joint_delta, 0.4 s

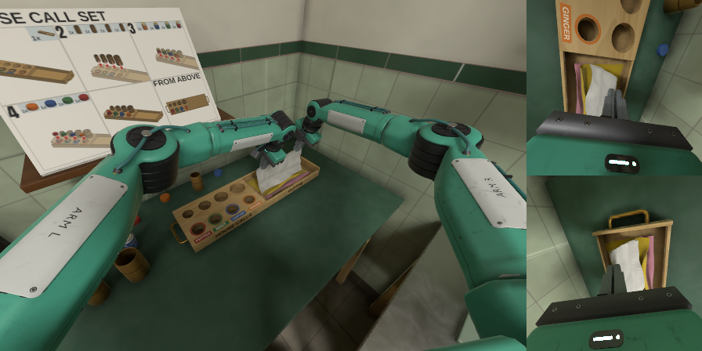R joints 93 29 -102 52 102 -60 -100, 851 -260 953, 33 20 -92, -79 -48 -38, 2. L joints 96 -11 -109 47 85 -79 1, 750 -99 951, 32 20 -92, 79 48 38, 2. Torso joints 620. Base. Head -8 40. Camera 142 -14 1421, 76 -11 -65, -14 -99 0

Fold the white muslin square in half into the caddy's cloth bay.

R517523492538496476517498 L512504511520525486511498 B500500500
